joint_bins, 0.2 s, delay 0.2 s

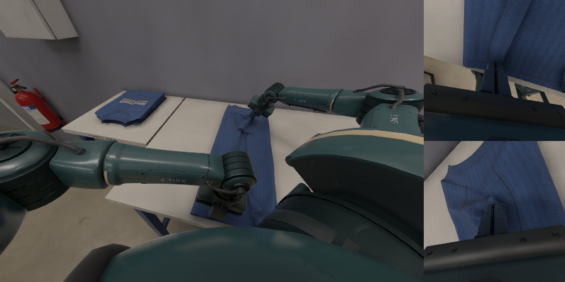R joints 78 85 -92 85 -106 45 71, 495 -599 862, 53 -20 -83, -78 -49 -38, 3. L joints 92 -23 -102 98 -93 88 72, 225 -146 851, 15 13 -98, -75 -64 -20, 3. Torso joints 341. Base. Head -36 43. Camera 97 -48 1274, 59 -43 -68, -58 -81 0

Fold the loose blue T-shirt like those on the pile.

128 128 128 128 127 129 129 0 128 128 128 128 128 128 128 0 128 128 128 128 128 128
